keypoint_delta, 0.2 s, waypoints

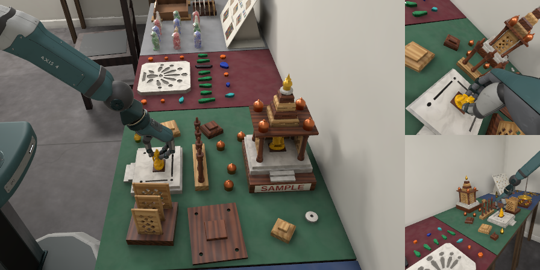R -160 683 695, -22 98 1, 97 22 8, 14, tips 16 31 125, 24 60 125, 6 60 124. Base. Camera 766, -2 66 75, 100 4 0

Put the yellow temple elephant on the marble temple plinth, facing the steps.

R501501501482495498510503500t500494500i500508500m500507500 B500500500
